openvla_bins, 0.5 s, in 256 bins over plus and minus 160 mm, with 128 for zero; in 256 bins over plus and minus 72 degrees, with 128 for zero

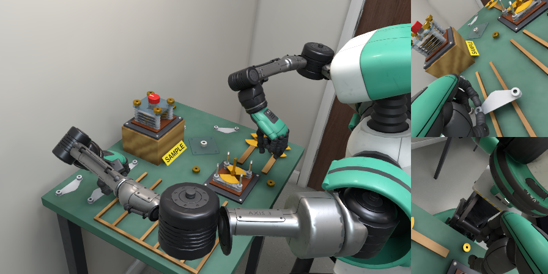R 177 42 1031, -9 82 57, 86 35 -37, 14, tips 15 27 124, 15 67 125, 6 44 74, -10 40 66, -22 40 59. L -231 132 957, -7 82 57, -45 48 -75, 3, tips 17 -33 107, 19 -58 109, 7 -43 67, -10 -41 60, -22 -40 54. Base. Camera 709, 8 -82 -57

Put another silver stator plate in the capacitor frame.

128 128 128 128 128 128 38 128 128 128 128 128 128 128 128 128 128 128 128 128 128 128 198 99 134 129 128 126 0 128 128 128 128 128 127 128 127 127 128 128 128 128 128 127 128 128 128
